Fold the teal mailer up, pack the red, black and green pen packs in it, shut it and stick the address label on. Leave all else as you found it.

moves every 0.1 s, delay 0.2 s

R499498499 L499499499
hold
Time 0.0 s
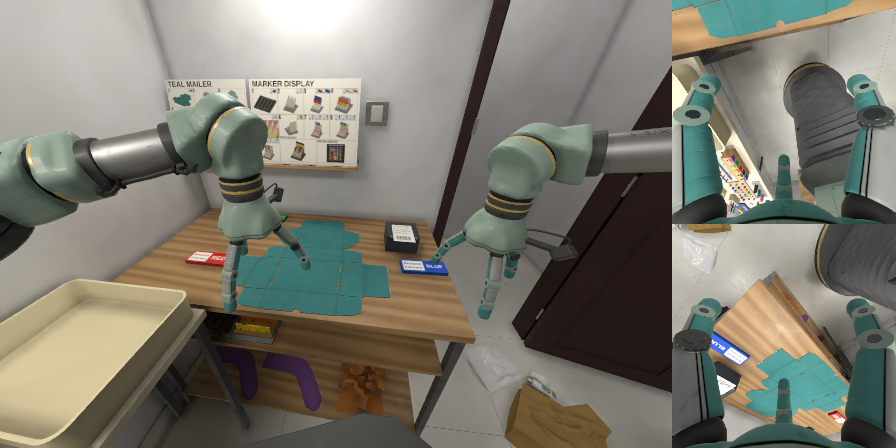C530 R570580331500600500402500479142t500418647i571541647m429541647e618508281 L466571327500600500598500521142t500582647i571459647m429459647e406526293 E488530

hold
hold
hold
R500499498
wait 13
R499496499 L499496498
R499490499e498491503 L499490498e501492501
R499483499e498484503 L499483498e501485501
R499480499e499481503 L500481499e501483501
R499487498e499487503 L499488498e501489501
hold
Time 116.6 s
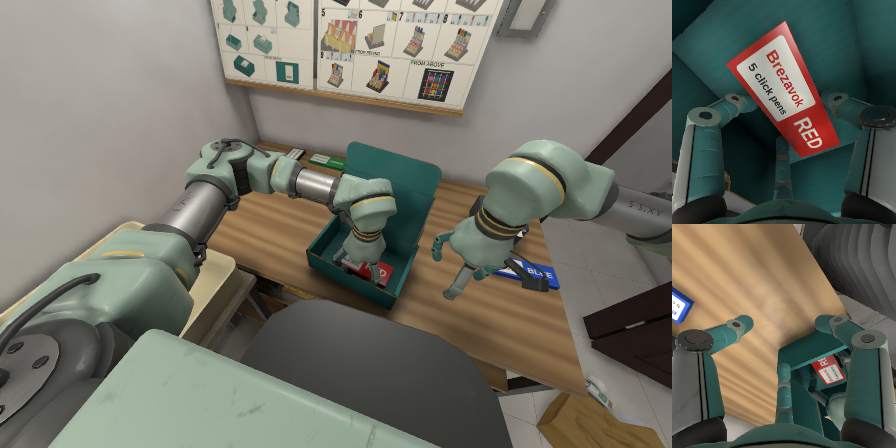C549 R562603305500600500400500505078t500453647i541523647m460524647e624554275 L517628322500600500551500586075t500554646i535478647m466478646e449564340 E518549

Lt500498500i507497499m485494499
L500495499t500497500i501500500m494497499
L500476499i497502500m503501500
L499454498m506503500
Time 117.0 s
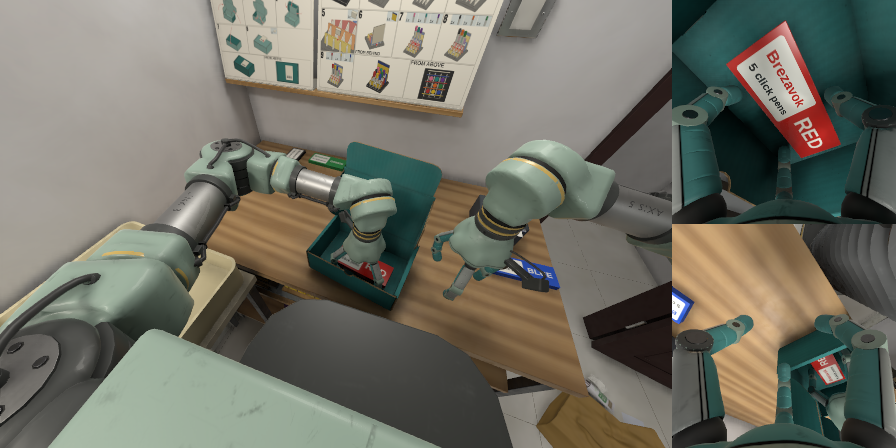C549 R562603305500600500400500505078t500453647i541523647m460524647e624554275 L517628322500600500551500586103t500557646i551471646m446469646e449564340 E518549

L494443493m506503501
L487445485
L473460477
L459474476501500499500
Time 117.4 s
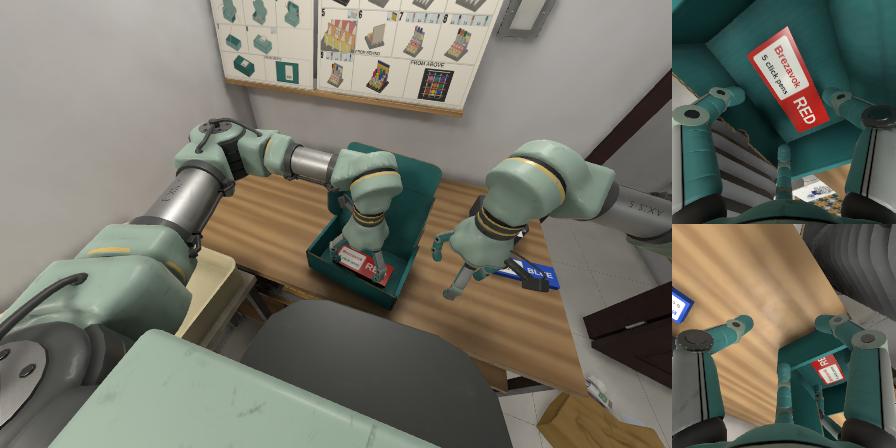C549 R562603305500600500400500505078t500453647i541523647m460524647e624554275 L516613321500600501551499586097t500556646i549472646m451472646e449555340 E518549

L449487492502499499500
L445493512504499498500
L444497526504499498500
L444498530504499498500
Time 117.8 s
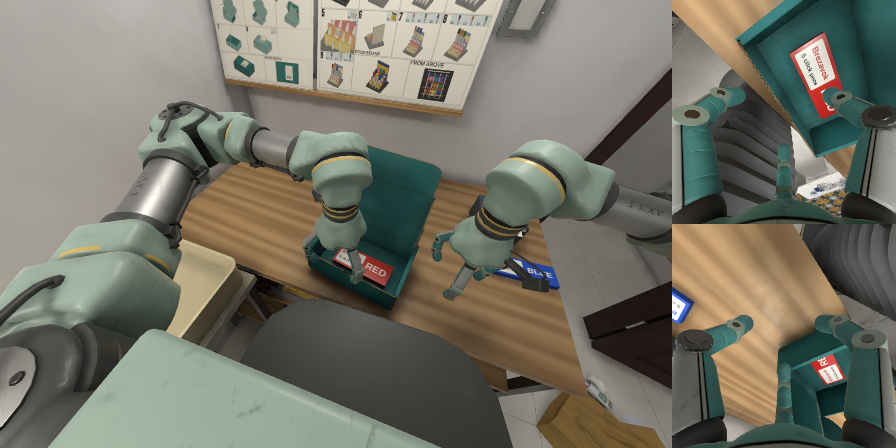C549 R562603305500600500400500505078t500453647i541523647m460524647e624554275 L501604316501600503550497586096t500556646i549472646m452472647e438548340 E518549

L445497531504499498500
L446497532505499498500
L450498535506499498500
L454499540507499498500
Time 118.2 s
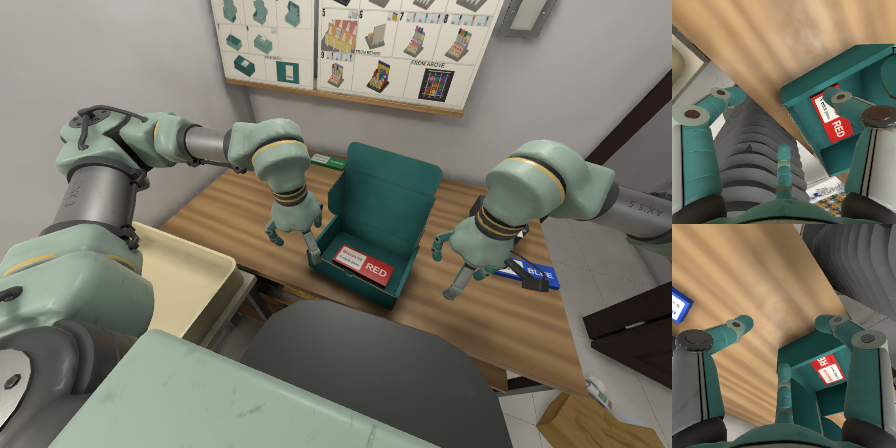C549 R562603305500600500400500505078t500453647i541523647m460524647e624554275 L480603327505600508549491587096t500556646i549472646m452472647e411547331 E518549

L465501547509499497500
L475502554511499495500
L485504558512498495500
L490505560513498494500
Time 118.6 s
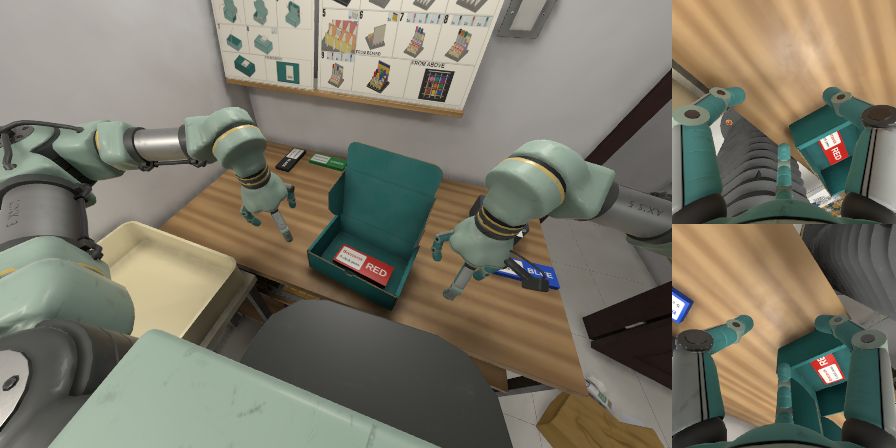C549 R562603305500600500400500505078t500453647i541523647m460523647e624554275 L464603344508598517547481586096t500556646i549472646m452472647e392548319 E518549

L494505560513498494500
L494505560513498494500
L494505559513497494500
L494505560513497494500
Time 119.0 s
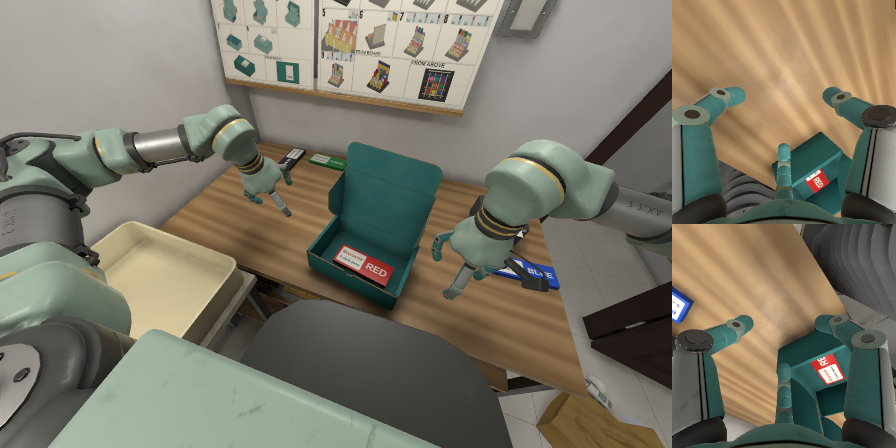C549 R562603305500600500400500505078t500453647i541523647m460523647e624554275 L460606367515593533543464583096t500556646i549472646m452472647e389551316 E518549

L495506560513498494500
L495506560513498494500
L495506560513498493500
L495505560513498493500
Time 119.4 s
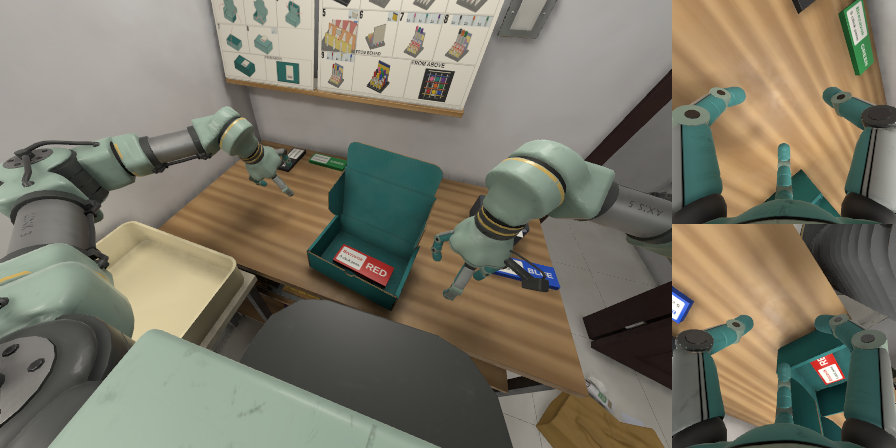C549 R562603305500600500400500505078t500453647i541523647m460524647e624554275 L457608390520586547538449577096t500556646i549472646m452472647e390556317 E518549

L496505560513498493500e521516514
L496505560514498494500e524515515
L496506560514498494500
L497506559513498493500
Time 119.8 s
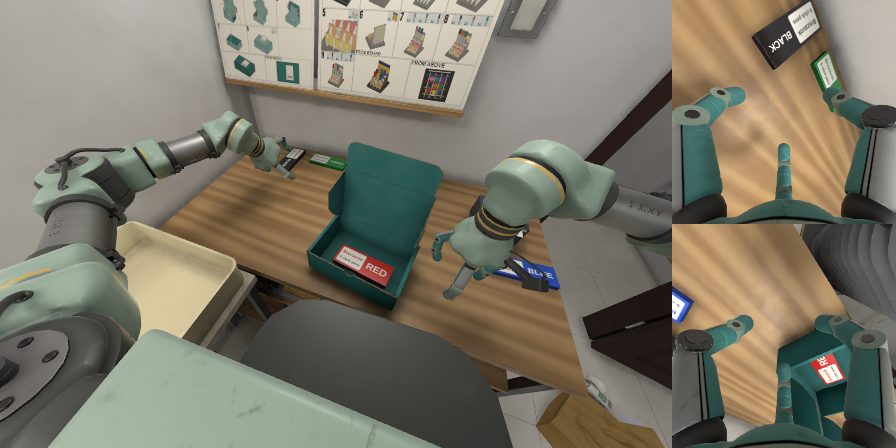C549 R562603305500600500400500505078t500453647i541523647m460524647e624554275 L454610414526575561531434568096t500556646i549472646m452472647e396562321 E518549

L497505557512498493500
L497504554512498494500
L499503538509498496500
L501501519
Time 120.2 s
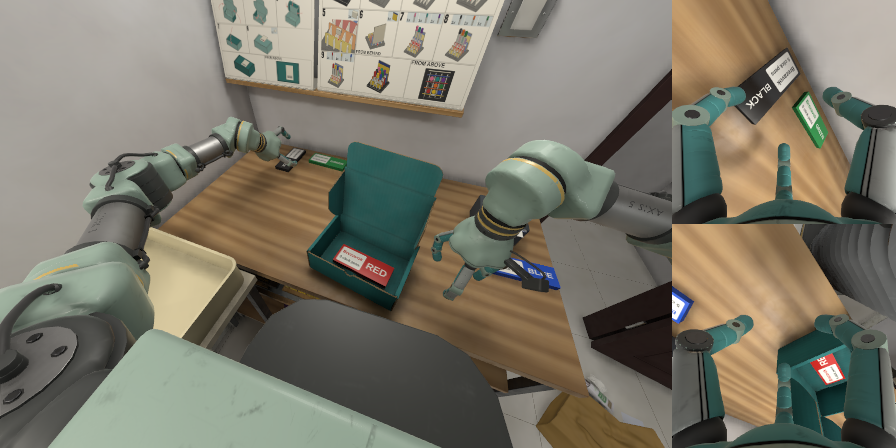C549 R562603305500600500400500505078t500453647i541523647m460524647e624554275 L452613437530563572524422558096t500556646i549472646m452472647e407568327 E518549

hold
hold
hold
hold
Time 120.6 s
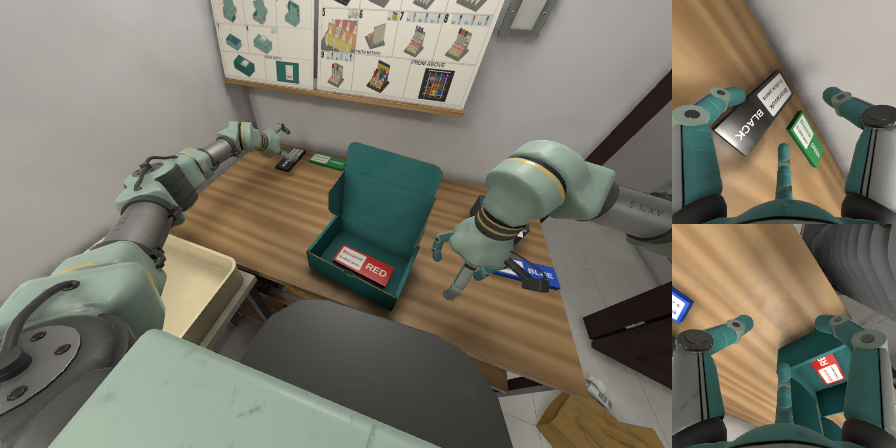C549 R562603304500600500400500505078t500453647i541523647m460524647e624554275 L451614445530557576522418553096t500556646i549472646m452472647e416571331 E518549

hold
hold
L503497497
hold
hold
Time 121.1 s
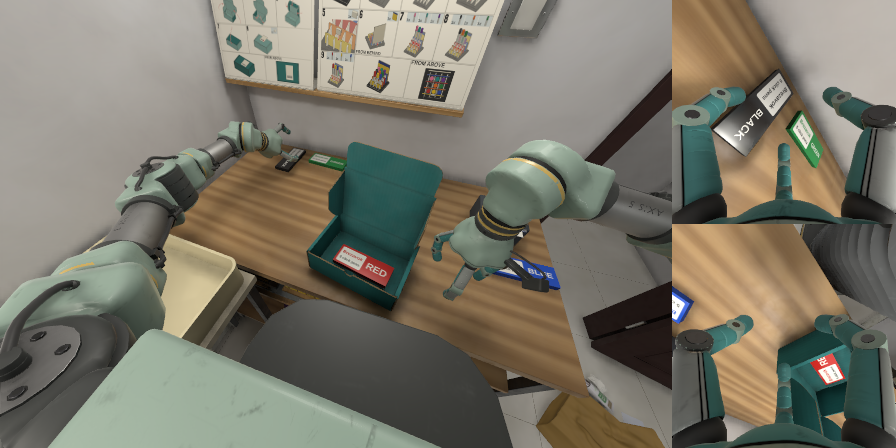C549 R562603304500600500400500505078t500453647i541523647m460524647e624554275 L451614445530557576521418553096t500556646i549472646m452472647e417571331 E518549

hold
L500510498
L499522499
L500527498
L500521499t500498500i496502500m504502500
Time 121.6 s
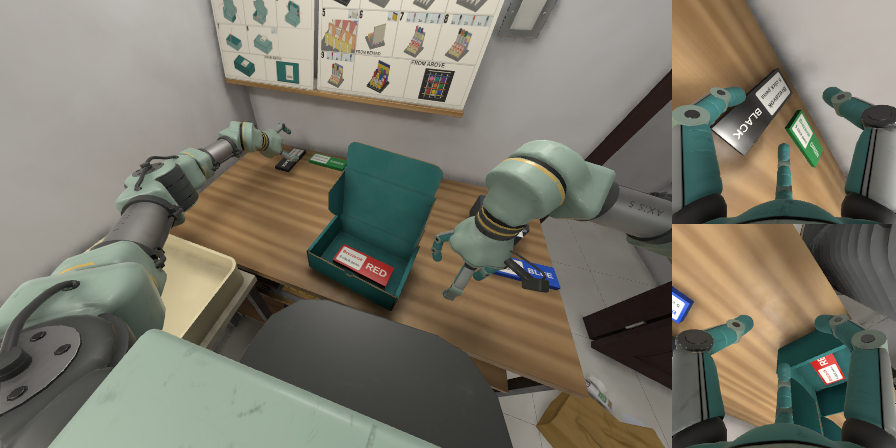C549 R562603304500600500400500505078t500453647i541523647m460524647e624554275 L452614445530557576521418553096t500556646i549472646m452472647e417572331 E518549

L500512498t500497500i495503500
L501505496t500493500m507504500
L501501496t500490500i495503500m504502500
L500500496t500490499i492504499m507504499
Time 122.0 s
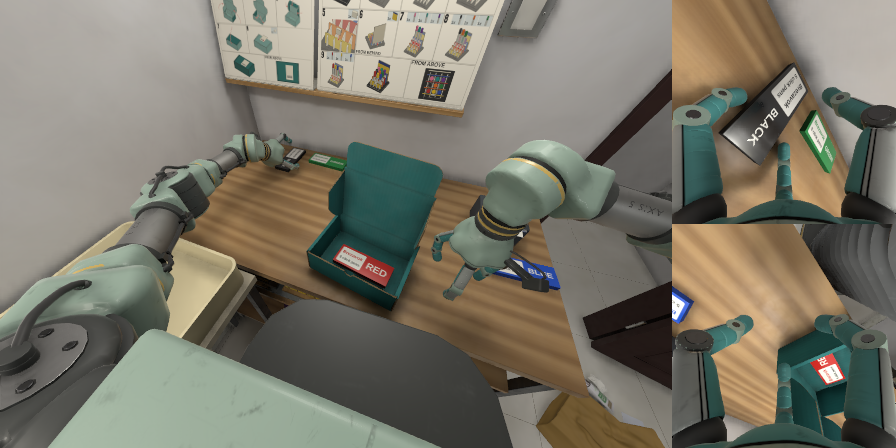C549 R562603304500600500400500505078t500453647i541523647m460524647e624554275 L451624445530557576521418553091t500555646i546474646m454473647e421576331 E518549

L500501496t500493497i495503498m505503498
L500501496t500497500i494504500m507504499
Lt500497497i495503496m502501499
L500498495t500497500i496502500m503502500
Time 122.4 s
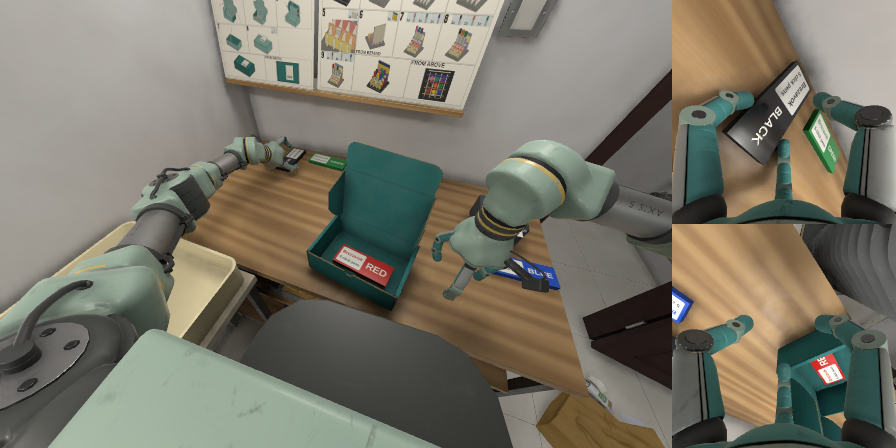C549 R562603304500600500400500505078t500453647i541523647m460524647e624554275 L451625444530557576521418553074t500544645i539477645m461477646e420577331 E518549

L496497484497500501500t500493498i491504498m508505498
L491498471493500503500t500490499i488507498m514508497
L488498462491500504500t500491498i486507497m515508496
L488498460490500504500
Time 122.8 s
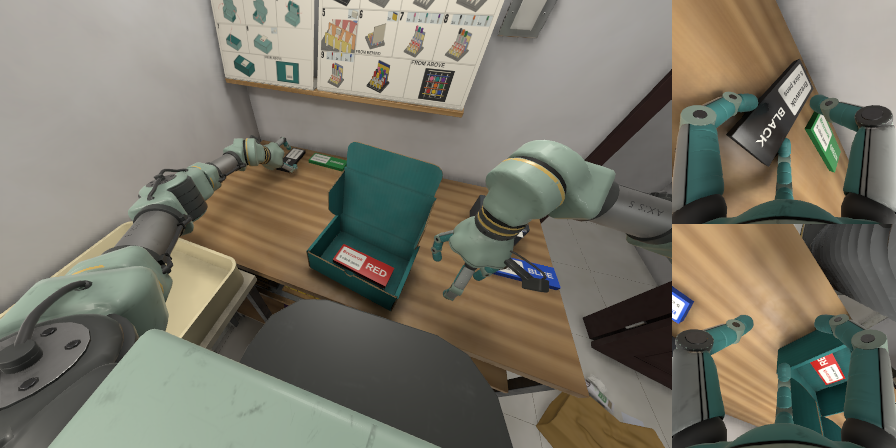C549 R562603304500600500400500505078t500453647i541523647m460524647e624554275 L451625443530558576522419554066t500540644i536480644m463480645e418577330 E518549

L491498459490500504500
L494498460489500504500t500499500i487503497
L497499459489500504500
L498499460489500504500
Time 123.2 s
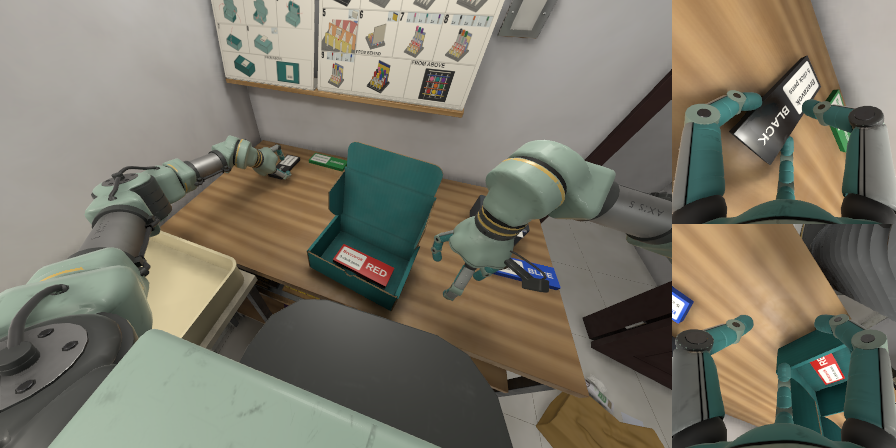C549 R562603304500600500400500505078t500453647i541523647m460524647e624554275 L446626429527568568525427563056t500531642i535484644m465485644e404572324 E518549

L499499459489500504500
L499499460489500504500
L499499460489500504500
L500499460489500504500
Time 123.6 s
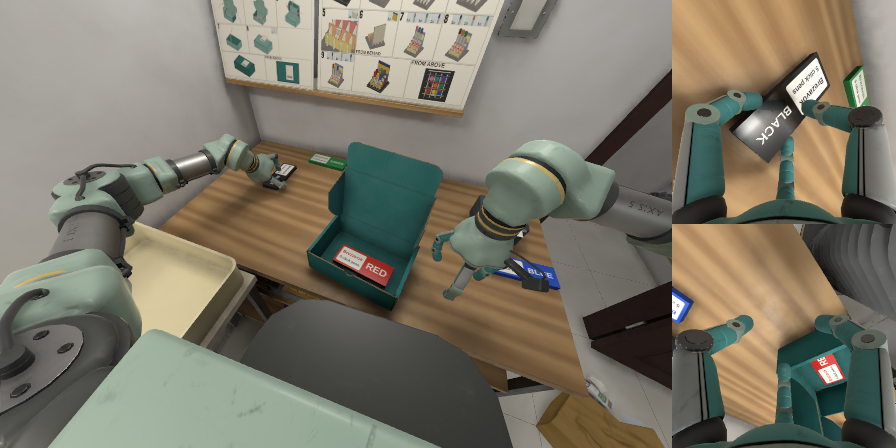C549 R562603305500600500400500505078t500453647i541523647m460524647e624554275 L445626414523578558529438573055t500531642i535485644m465485644e396568320 E518549

L500499459489501505500
L500498462490501504500i488503497m512503497
L501494476493500503500t500506502i494500500m506500500
L501491491t500517504i505493502m495493502
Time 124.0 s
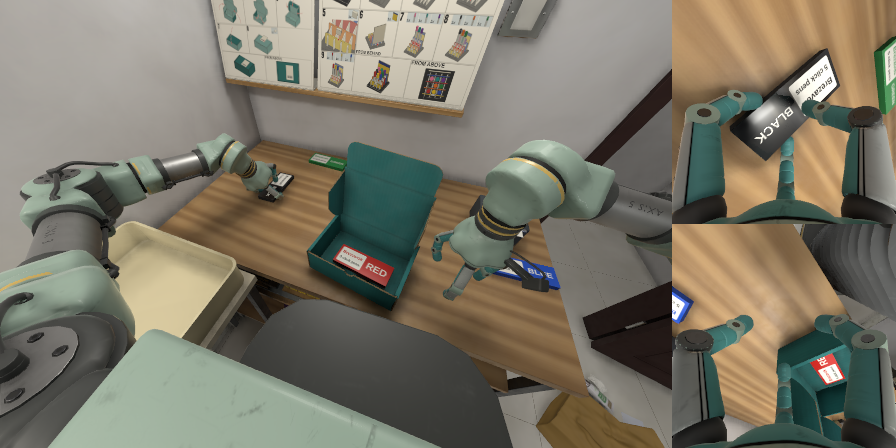C549 R562603305500600500400500505078t500453647i541523647m460524647e624554275 L445627398518587546532450581055t500531642i535485644m465485644e391564316 E518549

L502488500t500524504i513489502m487489502
L502486503500501500500t500510503i505493502m495493502
L502477502500505501500t500510501i509492501m491492501
L501470502499509503500t500511500i510492500m490492500
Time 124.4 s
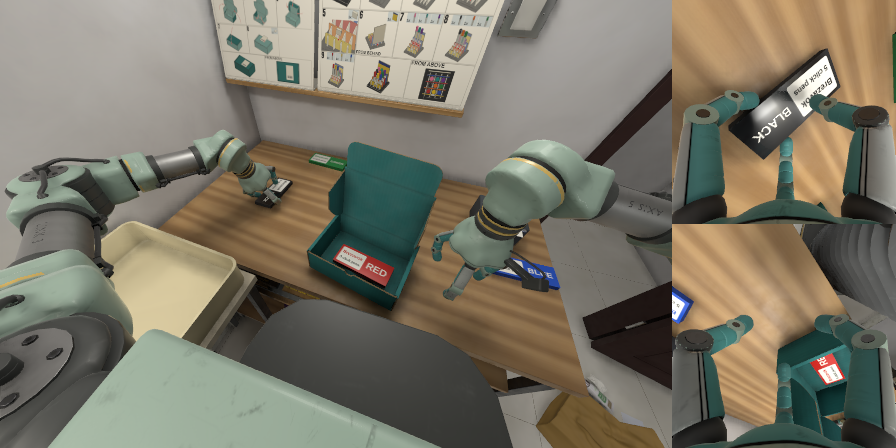C549 R562603305500600500400500505078t500453647i541523647m460524647e624554275 L445625393516590541533456584073t500545646i539480646m461480646e390562316 E518549

L500475501498514504500
L500487501497518505500
L500497502497520506500e509494508
L500500502498520507500
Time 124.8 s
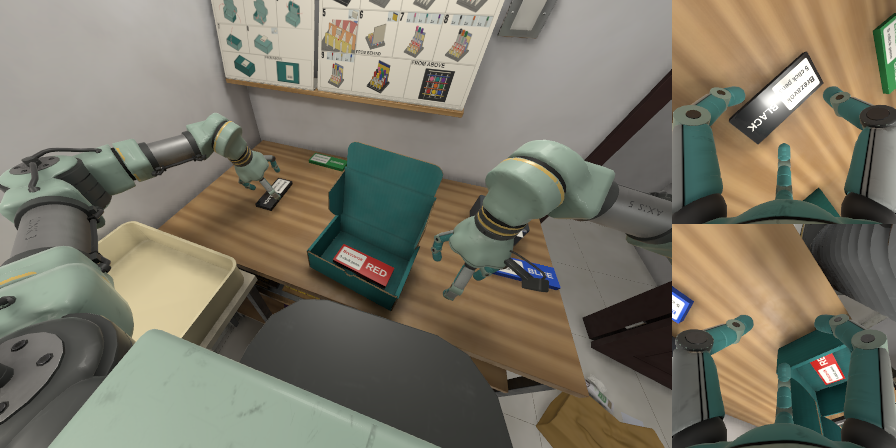C549 R562603305500600500400500505078t500453647i541523647m460524647e624554275 L445616394517591538543458580101t500559647i551471647m449471647e390558317 E518549

L500500502498520506500
L500499502498520506500
L500499502498521506500
L500500502497521507500
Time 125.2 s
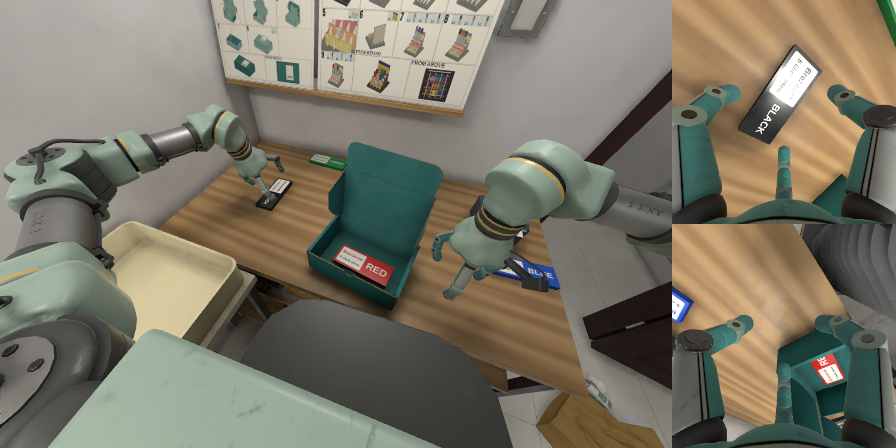C549 R562603305500600500400500505078t500453647i541523647m460524647e624554275 L445616395519593530565465568107t500561647i553469646m447470647e393556319 E518549

L500500502497520507500
L500499502497520506500
L500499501498520506500
L500499501498521506500
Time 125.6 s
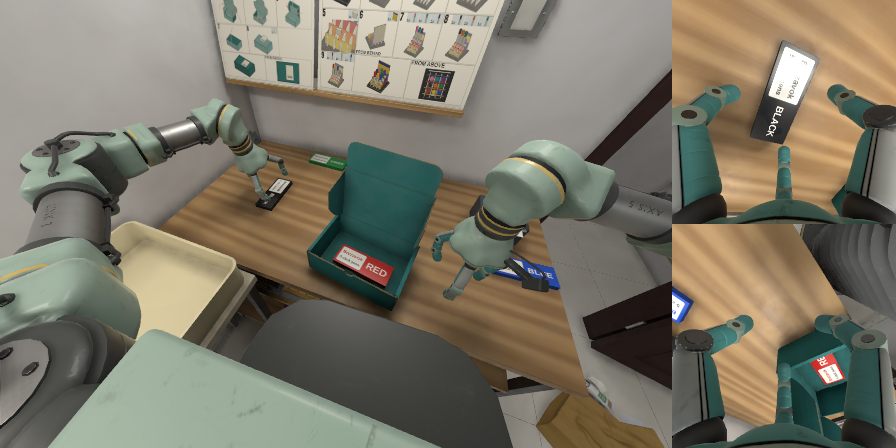C549 R562603305500600500400500505078t500453647i541523647m460524647e624554275 L445617396518596522583473549107t500561647i553469646m447469647e397555322 E518549

L500500501498520506500
L501500502498520506500
L501500502498520507500
L501499502498521507500
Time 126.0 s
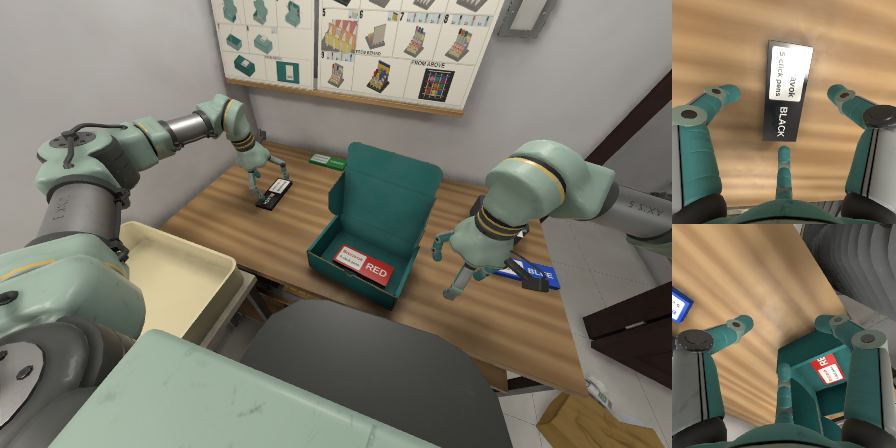C549 R562603305500600500400500505078t500453647i541523647m460524647e624554275 L444617396516598514595481526107t500561647i553469646m447469647e402553326 E518549

L500499501497521507500
L500499501497520506500
L500499501497520506500
L501500501498520506500
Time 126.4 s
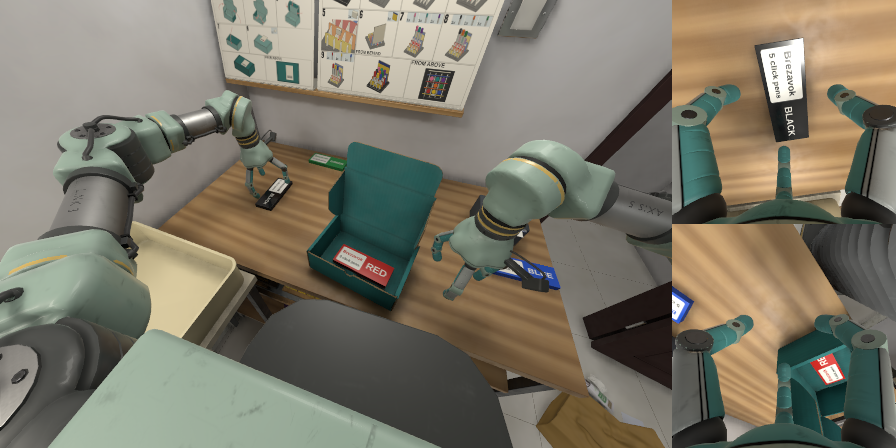C549 R562603305500600500400500505078t500453647i541523647m460524647e624554275 L444618397510599507599490500107t500561647i553469646m447469647e408551329 E518549

L501500501498520506500
L500500501498519506500
L500499501499513504500
hold
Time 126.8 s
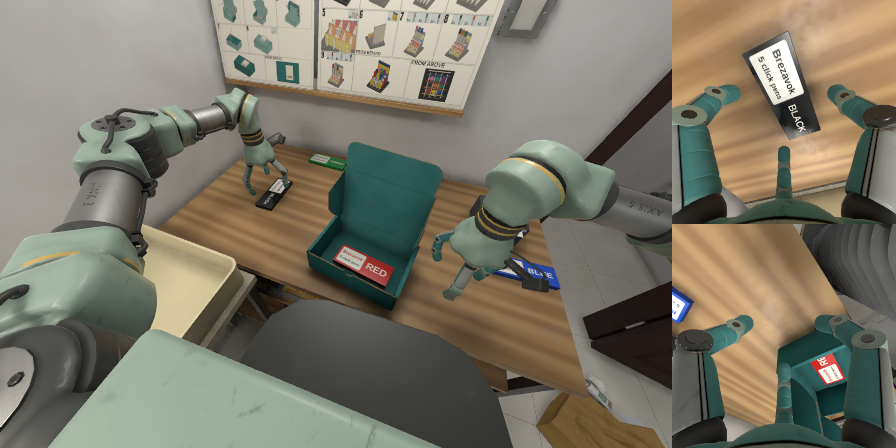C549 R562603304500600500400500505078t500453647i541523647m460524647e624554275 L444618398504600502597497474107t500561647i553469646m447469647e414550332 E518549

L500498499500501501500
L501498498
L501498498
hold
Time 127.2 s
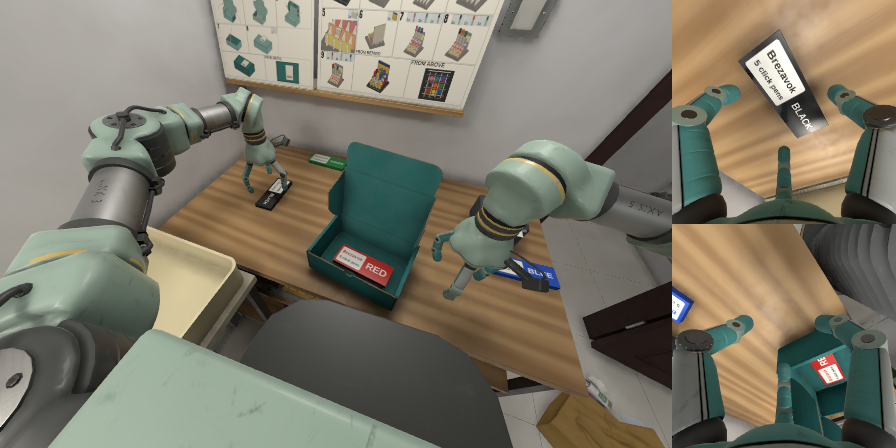C549 R562603304500600500400500505078t500453647i541523647m460524647e624554275 L443619399500600500593500463107t500561647i553469646m447469647e417549333 E518549

hold
L499499498
hold
hold
hold
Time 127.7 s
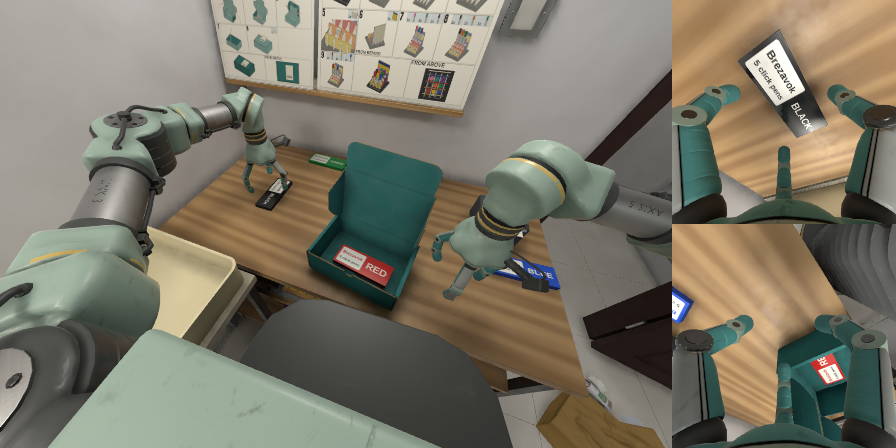C549 R562603304500600500400500505078t500453647i541523647m460524647e624554275 L444619399500600500593500463107t500561647i553469646m447469647e417549333 E518549

L500510498500499500500
L500521498500498500500t500497500i497502500m503501500
L500526498500498500500t500494500i494503500m505503500
L501520498t500497500i497502500m503501500
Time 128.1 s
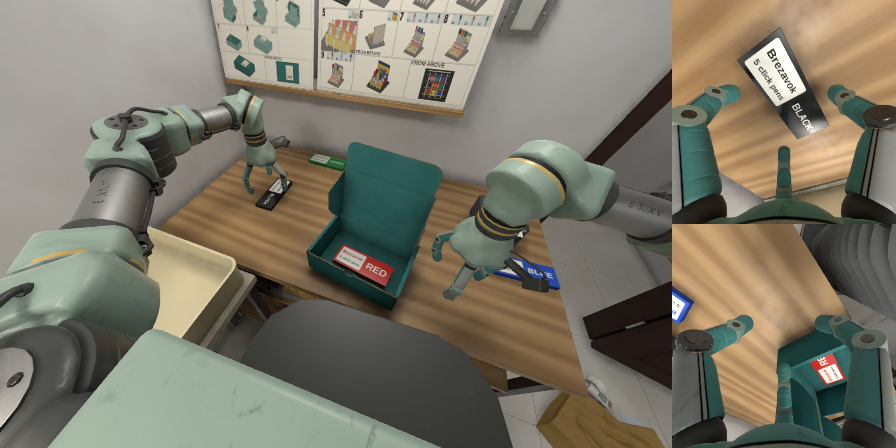C549 R562603305500600500400500505078t500453647i541523647m460524647e624554275 L443621399500600500593500464107t500561647i553469646m447469647e417550333 E518549

L501511498t500496500i495503500m505503500
Lt500501500i501500500m499500500
L500499499
Lt500499500i496502500m504502500
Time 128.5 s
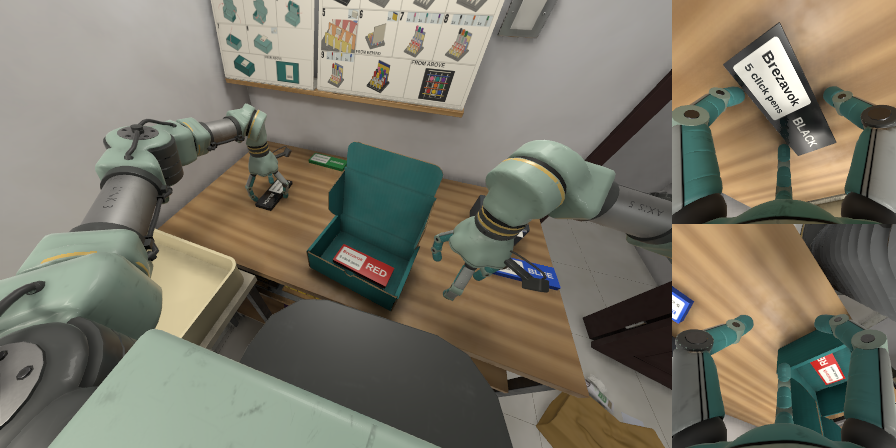C549 R562603304500600500400500505078t500453647i541523647m460524647e624554275 L443628398500600500594500465097t500557647i548472646m451472646e417555334 E518549

Lt500490500i489506500m511506500
Lt500488500
Lt500490500i495503500m504503500
Lt500502500i496502500
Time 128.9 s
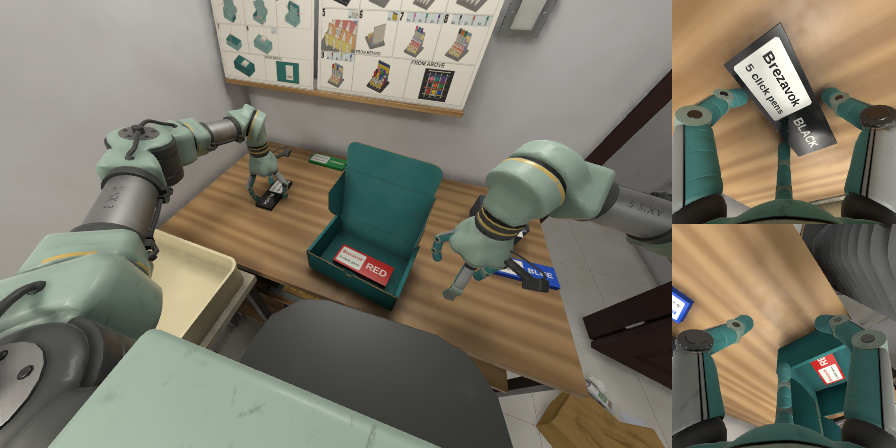C549 R562603304500600500400500505078t500453647i541523647m460524647e624554275 L443628399500600500594500465086t500552647i543475646m456475647e418555334 E518549

Lt500497499i495504499m505504499
Lt500493499i490507499m511507499
Lt500487498i487509497m515509497
hold
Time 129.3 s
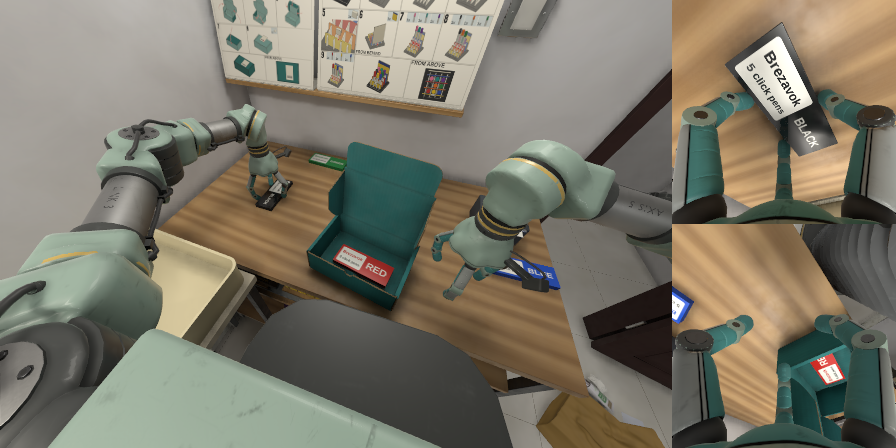C549 R562603304500600500400500505078t500453647i541523647m460524647e624554275 L443628399500600500594500465080t500551647i539476646m459476646e418555334 E518549

Lt500484498i490509498m509508498
Li494509499m505509499
L501499498t500486498m504509499
L501495497500499500500i496510498m504510498
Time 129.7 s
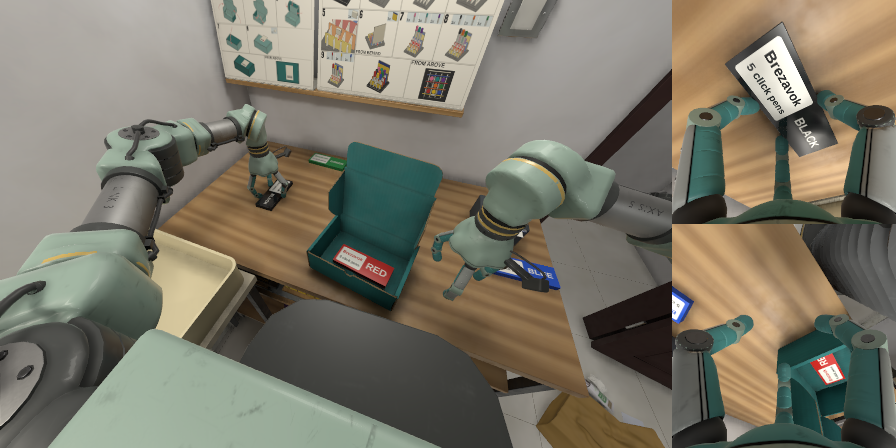C549 R562603304500600500400500505078t500453647i541523647m460524647e624554275 L443629399500600500594500465067t500549646i531479645m468478645e418555334 E518549

L501476495500498500500
L502456491500495500500i496511498m503511498
L506453481500489500500
L510465470500482500500
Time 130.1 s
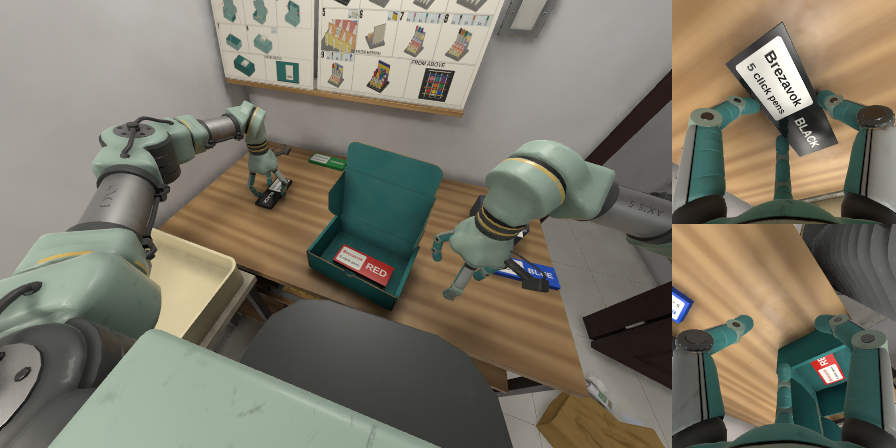C549 R562603304500600500400500505078t500453647i541523647m460524647e624554274 L443624398500600500594500467067t500549646i531479646m468479646e417554333 E518549

L511477465500478500500i497511498m502510498
L512482464500477500500
L512484465500478500500
L512485464499478500500i498511498m501510499
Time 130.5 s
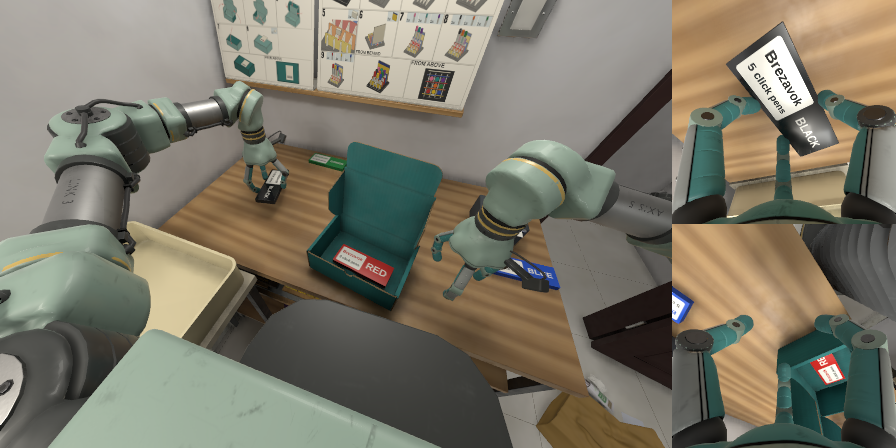C549 R562603304500600500400500505078t500453647i541523647m460524647e624554275 L447612388500600501599500489067t500550646i531480646m468480645e408546330 E518549

L512484464500478500500
L511485466500479500500
L508490477500485500500
L504495489i499511499m501510499
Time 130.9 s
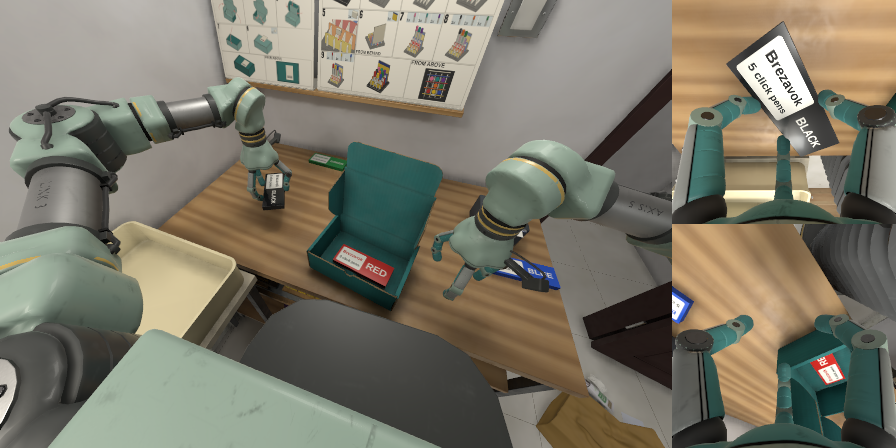C549 R562603305500600500400500505078t500453647i541523647m460524647e624554275 L451607375500600501598500517067t500550646i531480645m467480646e402544325 E518549

hold
hold
hold
L505497484500492499500
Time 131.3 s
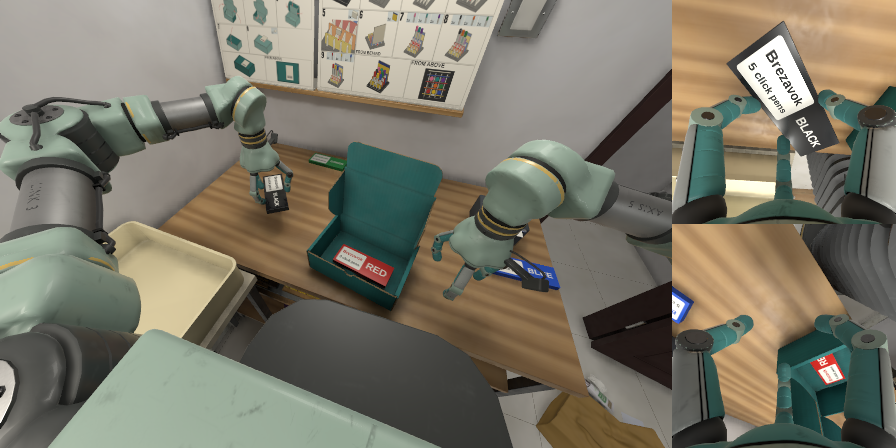C549 R562603305500600500400500505078t500453647i541523647m460524647e624554275 L453605371499600501596500527068t500550646i531480646m467481646e400543324 E518549

L510496470500485499500
L513495461500480500500
L513495460500479500500
L513496460500478500500
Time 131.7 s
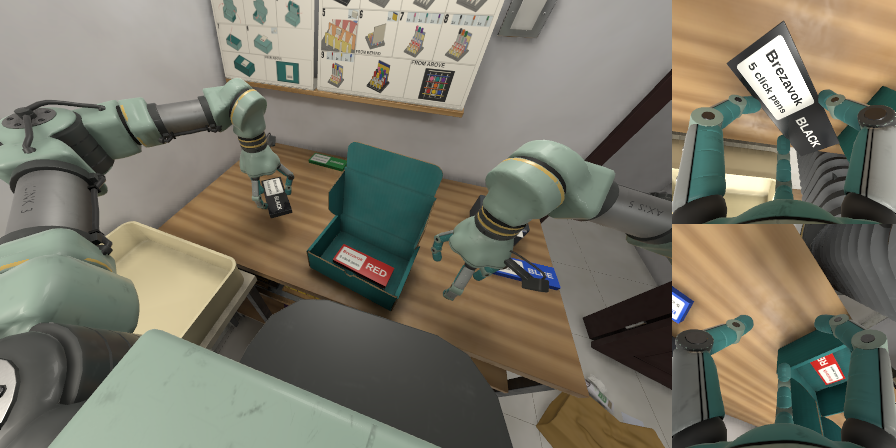C549 R562603305500600500400500505078t500453647i541523647m460524647e624554275 L455605364500600501592500538068t500550646i531480646m467481646e398544323 E518549

L514496460499478500500
L517496459499479500500
L520496457500479500500
L528497456500481500500
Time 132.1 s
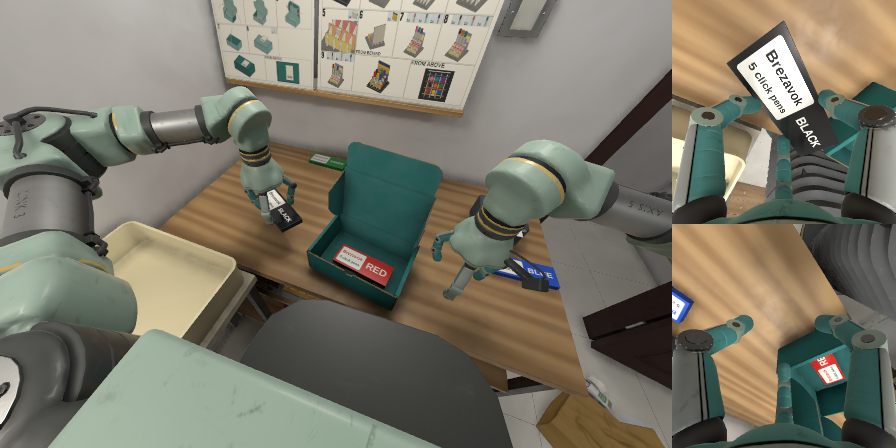C549 R562603305500600500400500505078t500453647i541523647m460524647e624554275 L460603350500600501578500562068t500550646i531480646m467481646e396545321 E518549

L537498456500483500500
L546499459499488500500e539502525
L551500462499492500500
L553499465499495499500
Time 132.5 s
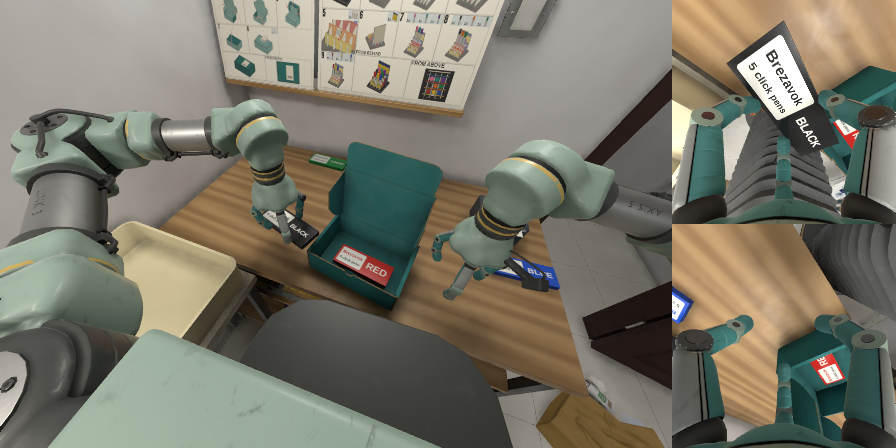C549 R562603305500600500400500505078t500453647i541523647m460524647e624554275 L471603334500600501561499579068t500550646i531480646m467481646e400546325 E518549

L553500466500495499500
L552500467500496500500
L552501469500496500500
L553502482500497500500
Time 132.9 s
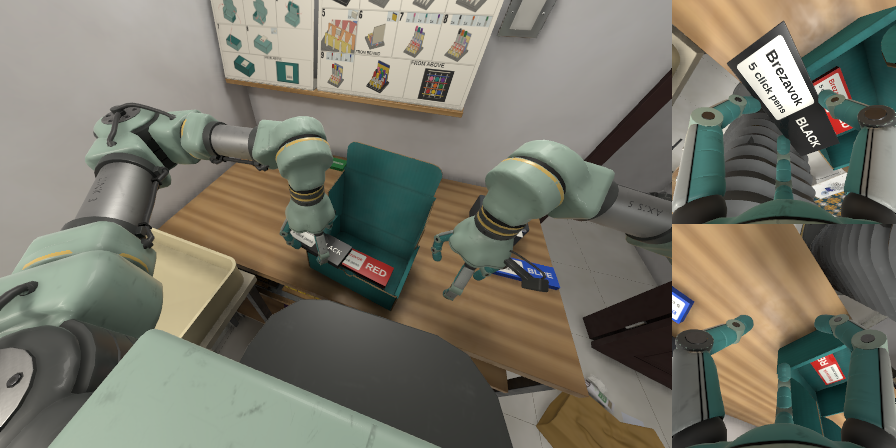C549 R562603305500600500400500505078t500453647i541523647m460524647e624554275 L491603321500600501555500583068t500550646i531480646m467481646e420547335 E518549

L553506497500497499500
L544514514
L532524523
L517536519
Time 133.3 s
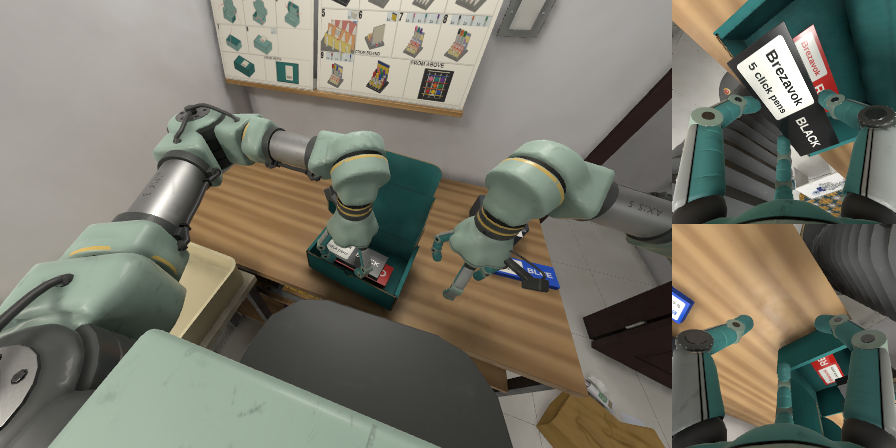C549 R562603305500600500400500505078t500453647i541523647m460524647e624554275 L511605317499600500552500585068t500550646i531480646m467481646e443549340 E518549

L506542509
L500538501
L498528499
L499515499
